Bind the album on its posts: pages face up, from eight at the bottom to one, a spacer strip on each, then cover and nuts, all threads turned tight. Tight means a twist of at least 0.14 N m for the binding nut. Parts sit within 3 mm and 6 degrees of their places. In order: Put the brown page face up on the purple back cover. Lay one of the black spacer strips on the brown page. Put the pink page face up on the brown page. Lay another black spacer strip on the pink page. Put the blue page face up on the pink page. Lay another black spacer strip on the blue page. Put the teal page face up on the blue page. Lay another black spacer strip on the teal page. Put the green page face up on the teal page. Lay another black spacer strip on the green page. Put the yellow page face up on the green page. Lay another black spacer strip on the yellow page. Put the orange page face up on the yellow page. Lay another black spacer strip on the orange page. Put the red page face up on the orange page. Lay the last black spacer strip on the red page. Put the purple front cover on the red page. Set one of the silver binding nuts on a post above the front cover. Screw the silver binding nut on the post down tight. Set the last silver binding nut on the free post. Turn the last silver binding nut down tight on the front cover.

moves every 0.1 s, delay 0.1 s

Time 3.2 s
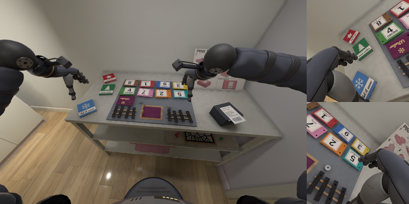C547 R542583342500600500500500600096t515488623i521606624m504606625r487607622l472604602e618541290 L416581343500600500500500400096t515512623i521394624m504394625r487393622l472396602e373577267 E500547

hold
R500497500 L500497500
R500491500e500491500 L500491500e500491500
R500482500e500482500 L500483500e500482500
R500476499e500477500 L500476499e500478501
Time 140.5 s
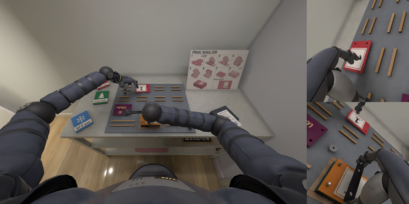C552 R494635327500600500498500600086t515497624i524598625m506598625r490541559l478540554e575608297 L462636377501600501430501429096t515509624i524397625m506398625r490460566l479461559e399584296 E500552

R484500501
R495500500
R500500500500500501500
hold
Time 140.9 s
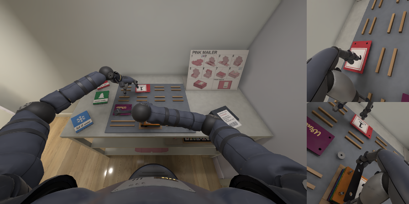C552 R488635327501600501500499600086t515497624i524598625m506598625r490541559l478540554e565609298 L462635377501600501430501429096t515509624i524397625m506398625r490460566l479461559e399584296 E500552

hold
R498501500
R496502500
R495506500500499500500
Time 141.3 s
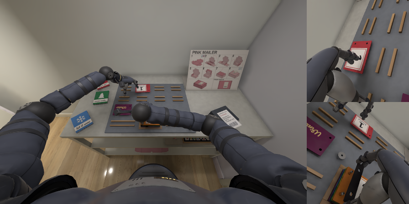C552 R487636327500600501500499600086t515497624i524598625m506598625r490541559l478540554e565609298 L462635377501600501430501429096t515509624i524397625m506398625r490460566l479461559e399584296 E500552

R496509500
R498511500
R500511500
R500509500
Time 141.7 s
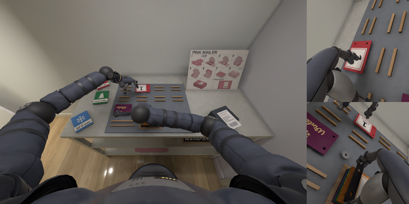C552 R486640327500600501499499600086t515497624i524598625m506598625r490541559l478540554e565610297 L462635377501600501430501429096t515509624i524397625m506398625r490460566l479461559e399584296 E500552

R500506500
hold
hold
hold
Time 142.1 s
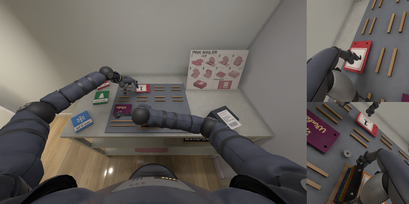C552 R486642327500600501499499600086t515497624i524598625m506598625r490541559l478540554e565611296 L462635377501600501430501429096t515509624i524397625m506398625r490460566l479461559e399584296 E500552

R500503500
R500506500e502499501
R501508499
R501506500t500505501i500498501m500497501r500501500
Rt500502500i500499500m500499500r500501500
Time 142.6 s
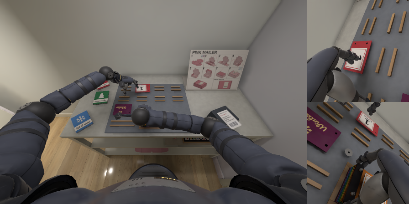C552 R486644327500600501499499600086t515497624i524598625m506598625r490541559l478540554e566611296 L462635377501600501430501429096t515509624i524397625m506398625r490460566l479461559e399584296 E500552

R500501500t500499500i500501500m500501500r500499500
Rt500498500i500502500m500502500r500499500
Rt500497500i500503500m500503500
Rt500496500i500503500m500504500
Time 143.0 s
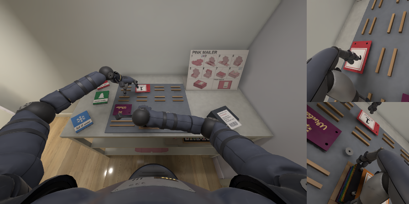C552 R486645327500600501499499600090t515495624i524600625m506599625r490541559l478540554e566611296 L462635377501600501430501429096t515509624i524397625m506398625r490460566l479461559e398584296 E500552

Ri500501500m500502500r500500502l500500502
Rl500500503
Rl500500503
Rr500500502
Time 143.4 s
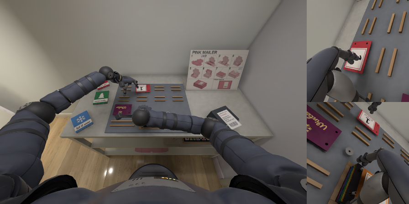C552 R486645327500600501499499600096t515491624i524602625m506603625r490541561l478540555e566611296 L462635377501600501430501429096t515509624i524397625m506398625r490460566l479461559e398584296 E500552

Rr500500502l500500502
Rr500500502
Rr500500502
R500499499r500500502l501500501 L501500500
R500495499r500500502 L503502503500497500500
R503490500 L506504509500491500500
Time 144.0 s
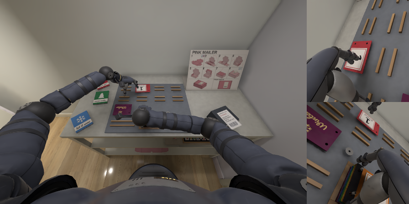C552 R486645327500600501499499600096t515491624i524602625m506602625r490540564l478540559e566611296 L462635377501600501430501429096t515509624i524397625m506398625r490460566l479461559e399584296 E500552

R512486500500499500500l500499501 L514508520500480500500
R524486499 L523512531500469500500
R539491497500498500500 L530514539500461500500
R550497497500497500500e551493490 L532513541501458501500
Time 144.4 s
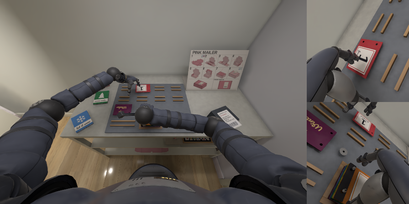C552 R491639327500600501498499600096t515491624i524602626m506602625r490540566l479539560e571610296 L468639385501600500452501412096t515509624i524397625m506398625r490460566l479461559e407585301 E500552

R554500496500496500500e558490486 L527511534501464501500
R555500496500496500500e558488481 L519509525501473501500
R554500495499497500500e557485476 L509506514501484500500
R553499496500497500500e556480472 L503502505
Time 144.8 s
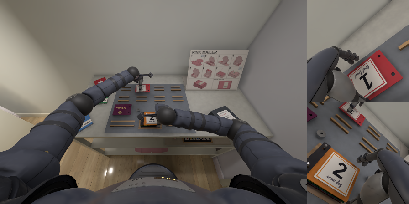C552 R512639325500600501493499600096t515491624i524602626m506602625r490540566l479539560e593606290 L478644400500600500501500400096t515509624i524397625m506398625r490460566l479461559e431587310 E500552

R553500496500497500500e554476468
R554500496500497500500e552472465 L500500500
R555501496500497500500e548468461
R553504496500497500500e542466460
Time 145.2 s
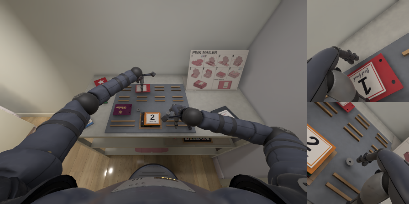C552 R536639324500600501488499599096t515491624i524602626m506602625r490540566l479539560e618596277 L479645401500600501507501400096t515509624i524397625m506398625r490460566l479461559e435587310 E500552

R545511497500497500500
R534516498
R520513499500499499500
R508507499
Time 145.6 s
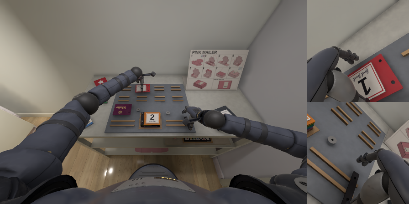C552 R555643323500600501484498599096t515491624i524602626m506602625r490540566l479539560e631584262 L479645401500600501506501400096t515509624i524397625m506398625r490460566l479461559e434587311 E500552

R502503500500500500500
hold
hold
hold
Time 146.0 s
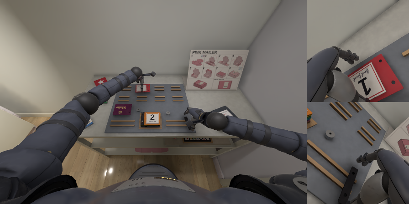C552 R557645322500600501484499599096t515491624i524602626m506602625r490540566l479539560e633583260 L479645401500600501506501400096t515509624i524397625m506398625r490460566l479461559e434587310 E500552

L501502499
L501504499
L501509499
L500513499
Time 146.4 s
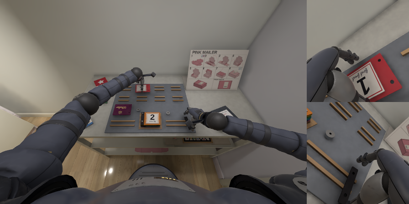C552 R557645322500600501484499599096t515491624i524602626m506602625r490540566l479539560e633583260 L480646401500600501506501400096t515509624i524397625m506398625r490460566l479461559e435587310 E500552

L500514499
L500511500
L500506500
L499502500
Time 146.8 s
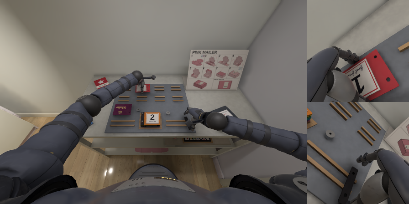C552 R557645322500600501484499599096t515491624i524602626m506602625r490540566l479539560e633583260 L480651401500600501506501400096t515509624i524397625m506398625r490460566l479461559e436589309 E500552

hold
Lt500496500i500505500m500504500
Lt500495500i500506500m500505500
Lt500495500i500505500m500505500
Lt500499500i500501500m500501500
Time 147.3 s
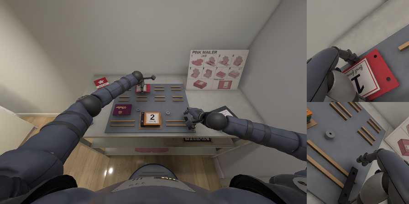C552 R557645322500600501484499599096t515491624i524602626m506602625r490540566l479539560e633583260 L480651401500600501506501400089t515505624i524402625m506401625r490460566l479461559e437590309 E500552

Lt500495501i500502500m500502500r500500499
Lt500490502i500504501m500504500r500500497l500500497
Ll501500497
Lt500490501i500506501m500505500r500500497
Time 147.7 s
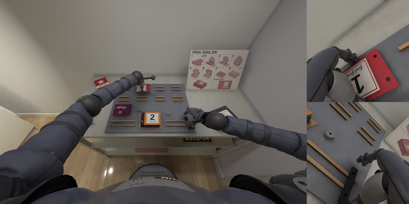C552 R557645322500600501484499599096t515491624i524602626m506602625r490540566l479539560e633583260 L480651401500600501506501400087t515504625i524402625m506402625r490460564l479461558e437590309 E500552

Lr500500497l501499498
Ll500500498
Lr500500497l500500498
L500499500r500500497l500500498
L500495500
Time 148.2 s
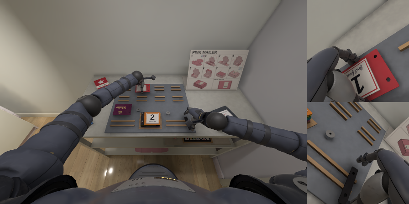C552 R557645322500600501484499599096t515491624i524602626m506602625r490540566l479539560e633583260 L480651401500600501506501400086t515504624i524403625m506403625r490460560l479460554e437590309 E500552

L501489498500502500500r500499498l500499498
L502479492500510500500e479491500
L504470483500520500500
L506468474500532500500i499505501r500499499l500499499
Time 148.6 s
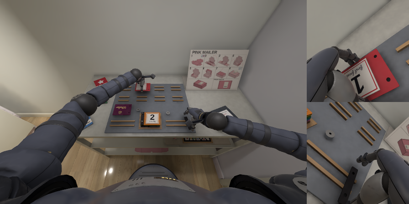C552 R557645322500600501484499599096t515491624i524602626m506602625r490540566l479539560e632583260 L480645399500600501496501400086t515504624i524403625m506403625r490460558l478459552e432588309 E500552

L508472466500542500500
L509483463500546500500
L510493463499547500500t501490502r500499499
L510499463499548500500
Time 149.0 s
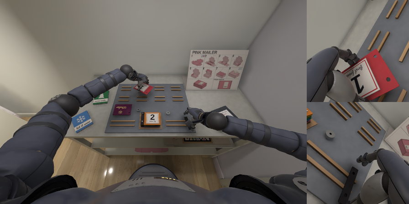C552 R557645322500600501484499599096t515491624i524602626m506602625r490540566l479539560e633583260 L484636385500600502440501420086t515504624i523403625m506403625r490459557l478459551e417585306 E500552

L510499463499548499500
L510500462499548499500r499499499
L510500462499548499500
L511500462499548499500e513499506
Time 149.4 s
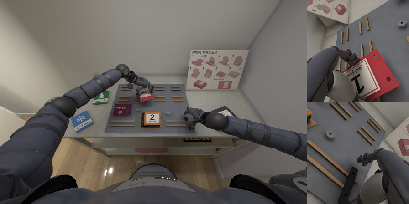C552 R557645322500600501484499599096t515491624i524602626m506602625r490540566l479539560e633583260 L488635369501600501403501477086t516504625i523403625m506403625r490458556l478458551e414586304 E500552

L511500462499548500500
L511500462499548500500
L511501462499547500500
L510500462499547500500
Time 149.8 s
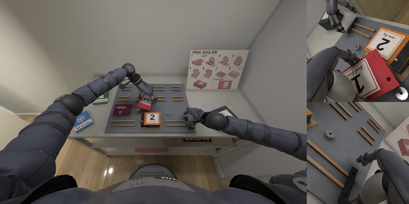C552 R557645322500600501484499599096t515491624i524602626m506602625r490540566l479539560e633583260 L492635353501600500411501545086t516504625i523403625m506403625r490457556l478458551e420586307 E500552

L510500462499548500500
L510500463499548500500e526495508
L511500464500546500500e524489509
L509500468500540500500t499491501e519487508
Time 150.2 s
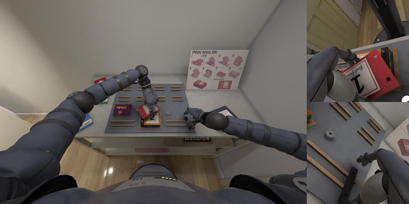C552 R557645322500600501484499599096t515491624i524602626m506602625r490540566l479539560e633583260 L496635337501600499460501592086t516504625i523403625m506403625r490457556l478458551e430585310 E500552

L507500474499532501500e517487507
L504500484499519501500e511489505
L502500493499508500500e505492503
hold
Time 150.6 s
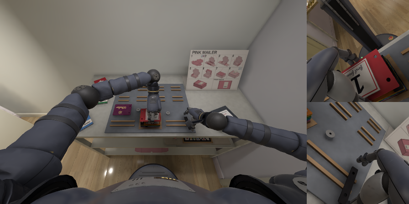C552 R557645322500600501484499599096t515491624i524602626m506602625r490540566l479539560e632584260 L499635328500600499499501600086t515504625i523403625m506403625r490457556l478458551e437580313 E500552

L499500500500501500500
hold
hold
hold
L500501500500499500500
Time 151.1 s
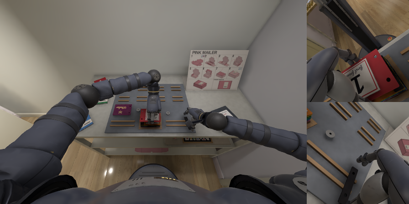C552 R557645322500600501484499599096t515491624i524602626m506602625r490540566l479539560e632584260 L499636327500600499500501600086t515504625i523403625m506403625r490457556l478458551e437579314 E500552

L499502500500498500500
L499506500t501491501i500505501
L499509499
L500511499
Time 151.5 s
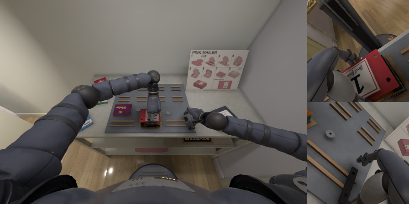C552 R557645322500600501484499599096t515491624i524602626m506602625r490540566l479539560e633584260 L499637328500600499499501600086t515504625i523403626m506403625r490457556l478458551e437580313 E500552

L500511500
L500508500
L500505500
hold
